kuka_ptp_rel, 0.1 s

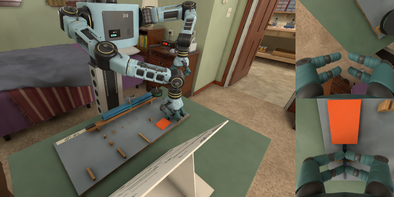R joints 65 1 -80 43 69 -76 -140, 556 -13 793, 0 7 -100, -100 -4 0, 0, tips 19 -7 108, 19 8 108, -19 8 108, -19 -7 108. L joints 109 51 -126 117 -89 66 -70, 415 207 897, 0 0 -100, -66 -75 0, 13, tips 19 14 109, 19 -14 109, -19 -15 109, -19 15 109. Torso joints 709. Base. Camera 883 -505 1274, -60 59 -54, 68 73 3

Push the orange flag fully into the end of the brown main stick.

R: PTP_REL {A1 0.18, A2 1.17, A3 0.15, A4 1.98, A5 0.02, A6 -0.67, A7 0.68}
R: GRIP(0.1)
L: GRIP(12.8)
